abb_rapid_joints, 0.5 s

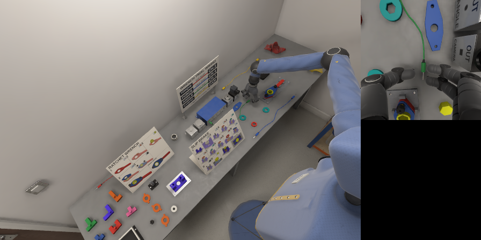R joints 83 61 -112 82 -62 0 119, 733 -616 856, 0 -1 -100, 99 -14 0, 22, tips 0 -23 159, 15 21 160, -15 21 160. Torso joints 870. Base. Camera 245 345 2245, 47 -26 -85, -67 -73 -14
MoveAbsJ [82.7,61.1,-112.0,82.0,-61.5,-0.5,119.4], vmax, fine, tool0;
g_MoveTo 22.1;
Set_thumb [0.0,-23.2,158.7];
Set_index [15.2,21.5,160.0];
Set_middle [-15.2,21.3,159.7];
Set_torso [869.8];
Set_base [0.0,0.0,0.0];

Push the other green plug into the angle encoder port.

MoveAbsJ [79.0,58.9,-111.8,78.6,-58.3,-0.6,117.2], vmax, fine, tool0;
Set_thumb [0.0,-23.7,158.5];
Set_index [15.2,21.4,160.0];
Set_middle [-15.2,21.2,159.8];
Set_torso [868.7];
Set_base [0.0,0.1,0.0];
